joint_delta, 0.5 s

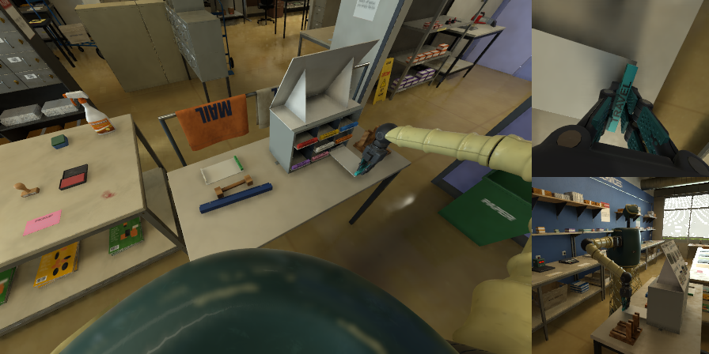R joints 97 51 57 84 -82 -63 84, 813 -414 51, 0 0 -100, -80 -59 0, 13. Torso joints 766. Base. Head 8 51. Camera 125 9 768, 62 8 -78, 14 -99 0

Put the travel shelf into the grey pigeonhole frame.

R475422523406536486481510 B500500500 E501500
